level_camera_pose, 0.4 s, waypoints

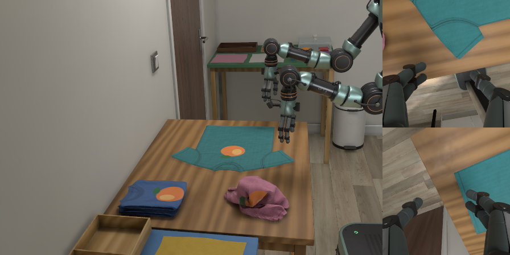R 332 710 1977, 0 100 0, -54 0 -84, 78, tips 0 -52 146, 12 43 147, -12 43 147. L 326 717 1546, 1 100 2, 47 -2 88, 79, tips 0 52 146, 12 -43 147, -12 -43 147. Base. Camera 861, -3 39 92, 100 7 0
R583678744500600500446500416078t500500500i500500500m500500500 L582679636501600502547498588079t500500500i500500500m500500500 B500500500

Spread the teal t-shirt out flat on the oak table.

R580679741500600500426500433054t500514500i500488500m500488500 L581681640502600502566497575054t500486500i500511500m500511500
